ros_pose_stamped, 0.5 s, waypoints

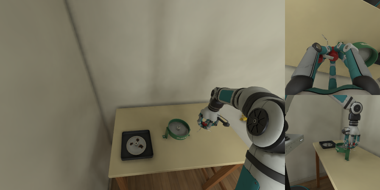R 603 -19 165, 0 0 -100, 19 98 0, 20, tips 0 -16 145, 17 -4 145, 13 15 146, -10 15 146, -15 -6 146. Base. Camera 24 215 782, 74 26 -62, 33 -95 0
pose: {position: {x: 0.6035, y: -0.0185, z: 0.1650}, orientation: {x: 0.094, y: 0.996, z: 0.000, w: 0.003}}
gripper: {position: 0.0199}
thumb: {thumb_x: 0.0000, thumb_y: -0.0156, thumb_z: 0.1449}
index: {index_x: 0.0174, index_y: -0.0044, index_z: 0.1453}
middle: {middle_x: 0.0125, middle_y: 0.0153, middle_z: 0.1461}
ring: {ring_x: -0.0102, ring_y: 0.0155, ring_z: 0.1462}
little: {little_x: -0.0150, little_y: -0.0059, little_z: 0.1459}
base: {forward: 0.0000, left: 0.0000, turn_left: 0.000}

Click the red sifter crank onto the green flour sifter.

pose: {position: {x: 0.5831, y: 0.0865, z: 0.1986}, orientation: {x: 0.094, y: 0.996, z: 0.000, w: 0.000}}
gripper: {position: 0.0239}
thumb: {thumb_x: 0.0000, thumb_y: 0.0117, thumb_z: 0.1244}
index: {index_x: -0.0214, index_y: 0.0064, index_z: 0.1113}
middle: {middle_x: -0.0155, middle_y: -0.0187, middle_z: 0.1091}
ring: {ring_x: 0.0140, ring_y: -0.0200, ring_z: 0.1089}
little: {little_x: 0.0220, little_y: 0.0131, little_z: 0.1108}
base: {forward: 0.0000, left: -0.0001, turn_left: 0.000}
